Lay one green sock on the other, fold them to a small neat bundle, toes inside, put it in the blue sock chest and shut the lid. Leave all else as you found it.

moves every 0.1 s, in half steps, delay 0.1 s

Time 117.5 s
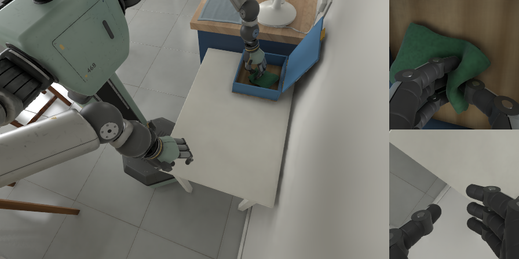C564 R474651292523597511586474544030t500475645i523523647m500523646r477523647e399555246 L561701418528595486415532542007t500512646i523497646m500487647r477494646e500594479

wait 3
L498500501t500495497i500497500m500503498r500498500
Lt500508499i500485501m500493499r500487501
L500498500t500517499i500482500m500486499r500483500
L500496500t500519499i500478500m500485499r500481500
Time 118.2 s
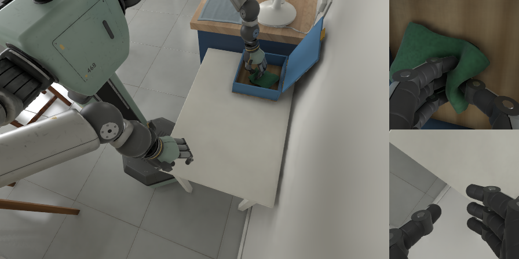C564 R474651292523597511586474544030t500475645i523523647m500523646r477523647e399555246 L561701418528595486415531542011t500513645i523493646m500485647r477491646e500594479

L501492497i500480500m500487500r500481500
L499486498t500507500i500487500m500490500r500486500
L497478499i500496500m500497500r500495500
L497468499i500501500m500501500r500501500
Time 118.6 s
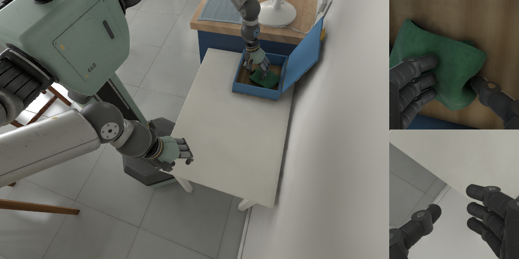C564 R475651292523597511586474544030t500475645i523523647m500523646r477523647e399555246 L561700418528595486415531542043t500530645i523470646m500470646r477470646e500593479

L497458499
L499444498
L500432496
L498428483499498498500r500501500e501476497
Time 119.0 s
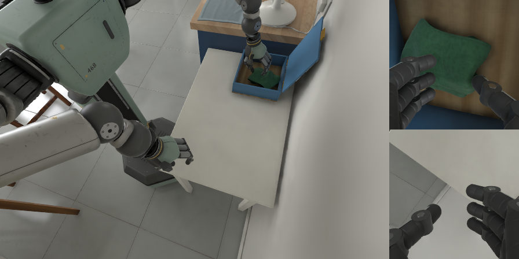C564 R474651292523597511586474544030t500475645i523523647m500523646r477523647e399555246 L561691418528595486415532542043t500531645i523471646m500470646r477470646e498591482

L498426470497496495500
L497424461497496495500
L496426462497494495500
L497426459496494493500
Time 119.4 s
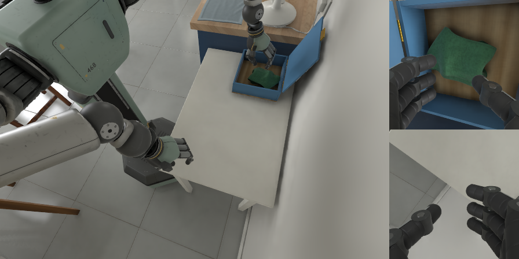C564 R474651292523597511586474544030t500475645i523523647m500523646r477523647e399555246 L561676412531594485415535539043t500531645i523471646m500470646r477471646e497587482

L495432464497496495500
L497454477498498496500
L498482492
hold
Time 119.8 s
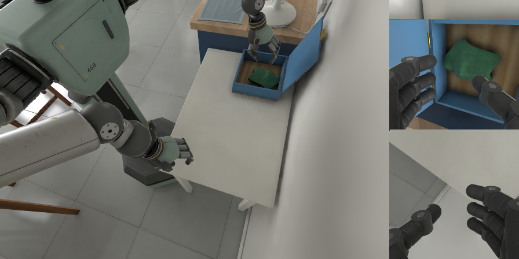C564 R474651292523597511586474544030t500475645i523523647m500523646r477523647e399555246 L560662405535592484415539536043t500531645i523471646m500470646r477471646e499583480

hold
hold
hold
L511468492496498488500
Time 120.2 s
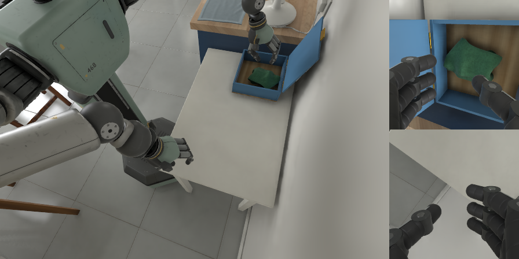C564 R475651292523597511586474544030t500475645i523523647m500523646r477523647e399555246 L561662405535592484415539536043t500531645i523471646m500470646r477471646e499583480

L526436484492494477500e494488505
L534422482492494472500e494486505
L537426481492494472500e496486502
L541434479491496475500
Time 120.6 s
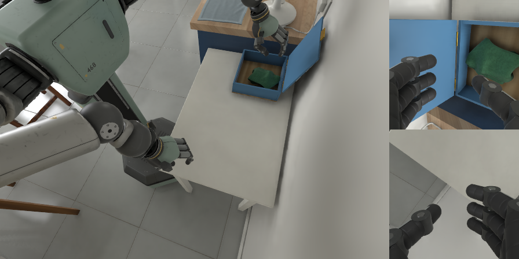C564 R474651292523597511586474544030t500475645i523523647m500523646r477523647e399555246 L567650402550585481421553531043t500531645i523471646m500470646r477471646e497582482

L546438476491496475500
L552444475491496475500
L556450473492496477500
L559450471492496480500
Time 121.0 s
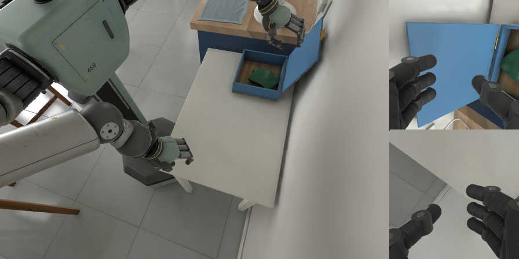C564 R474651292523597511586474544030t500475645i523523647m500523646r477523647e399555246 L578637397565573478431568524043t500531645i523471646m500470646r477471646e498580481

L555454471492498481500
L534472482495498487500
hold
hold
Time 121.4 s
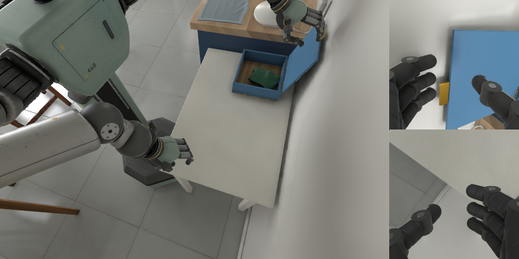C564 R475652292523597511586474544030t500475645i523523647m500523646r477523647e399555246 L588629392572565476438576520043t500531645i523471646m500470646r477471646e501579477

hold
hold
L520518494t500498500i500501500m500501500r500501500e510500485
L538538491t500495500i500505500m500504500r500505500e518502475
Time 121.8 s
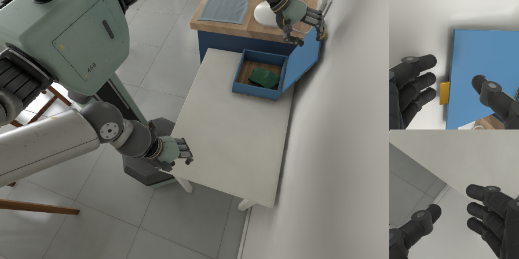C564 R474651292523597511586474544030t500475645i523523647m500523646r477523647e399555246 L588630392573564476439577520043t500531645i523471646m500470646r477471646e501579477

L536542490e518506475
L521538493t500495500i500505500m500504500r500505500e515510481
L506530499t500495500i500505500m500504500r500505500e507510492
L496522502m500504500
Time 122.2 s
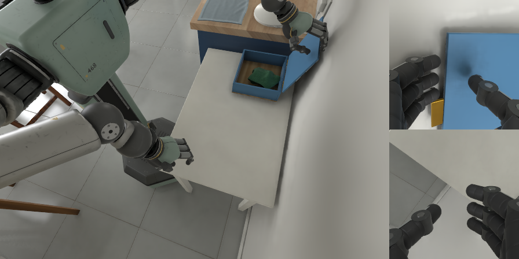C564 R475651292523597511586474544030t500475645i523523647m500523646r477523647e399555246 L596639390572565476438576520034t500526645i523476646m500475646r477476646e504580473

L490510503t500500501i500499500m500500501r500499500
L484506504t500498499i500502499m500501500r500502499
L474502507t500495498i500505499m500503499r500505499
L463498511t500492497m500505498r500507498
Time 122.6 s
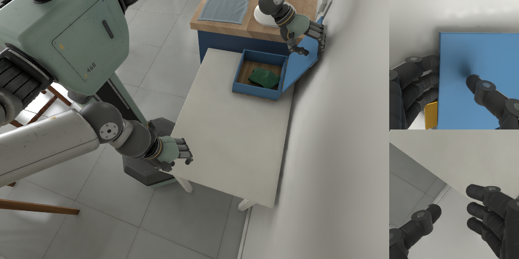C564 R474651292523597511586474544030t500475645i523523647m500523646r477523647e399555246 L594640391573564476439577519032t500523645i523474647m500474647r477474647e503581473

L451496514t500495499m500504499r500506499
L441498517t500499500i500504499m500503499r500505499
L438498519t500502500
L435498518
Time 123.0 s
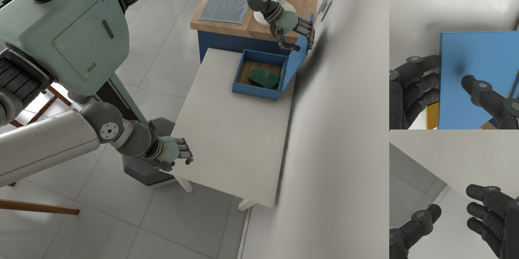C564 R474651292523597511586474544030t500475645i523523647m500523646r477523647e399555246 L584638394573563476440577519025t500518643i523476647m500475646r477475646e499582479

L431496520t500501500m500502500
L427496525
L426506536t500499500i500503500m500501500r500503500
L428520549t500498500m500502500r500502500
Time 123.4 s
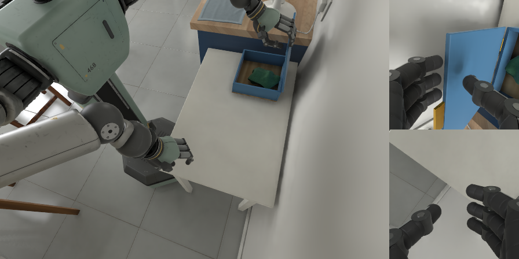C564 R475652292523597511586474544030t500475645i523523647m500523646r477523647e399555246 L570638399573564476439577520025t500519643i523478646m500477646r477479646e493585487

L432536556i500502500
L434546559t500497500i500502500m500502500r500502500
L438554558t500505502i500499501m500501501r500499501
L441560556t500506503e410546547
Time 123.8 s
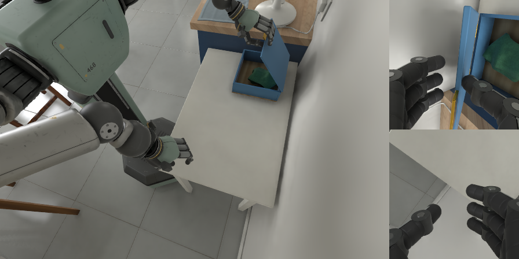C564 R474651292523597511586474544030t500475645i523523647m500523646r477523647e399555246 L556647412573564476439577520022t500518643i523481646m500479646r477481646e479592499

L448566552t500507502
L454570546
L451574537
L451570523e453500513
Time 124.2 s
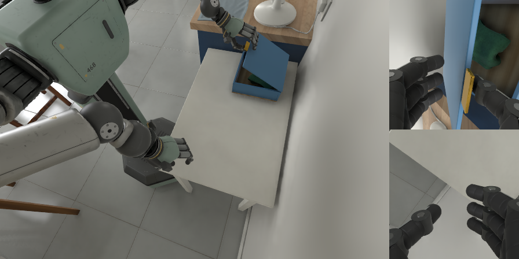C564 R474651292523597511586474544030t500475645i523523647m500523646r477523647e399555246 L546660422573564476439576520028t500525646i523479647m500479647r477480647e459601508

L454570515t500499500e481480508
L463570511e512474498
L477564508t500497500e535476493
L488556504t500497499e549488486
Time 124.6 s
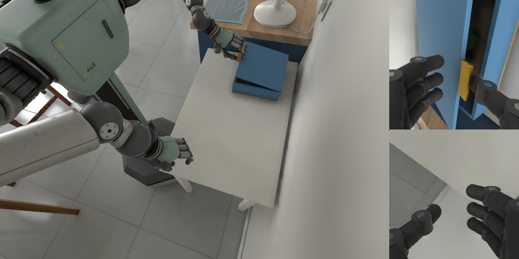C564 R474651292523597511586474544030t500475645i523523647m500523646r477523647e399555246 L537676426572565476439576520029t500526646i523479647m500479647r477479647e454598510

L494544501t500496499e552492484
L497534499e545494483
L496528500t500497499e540500486
L498522501t500497499e529502487
